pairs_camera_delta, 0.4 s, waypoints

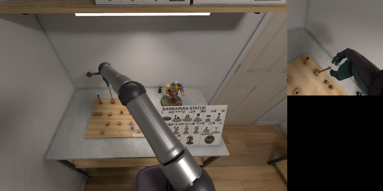R -266 -91 955, 0 67 75, -29 -71 64, 22, tips 15 28 125, 24 65 126, 7 65 125, -10 40 67, -21 39 60. Base. Camera 899, 0 -66 -75

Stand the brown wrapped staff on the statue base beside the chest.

position x=+0 y=+25 z=+29 rotation rx=+0.4 ry=+0.0 rz=+0.0 grip=-1 thumb thumb_x=+0 thumb_y=+0 thumb_z=+0 index index_x=+0 index_y=+0 index_z=+0 middle middle_x=+0 middle_y=+0 middle_z=+0 ring ring_x=+0 ring_y=+1 ring_z=-1 little little_x=+0 little_y=+0 little_z=+0
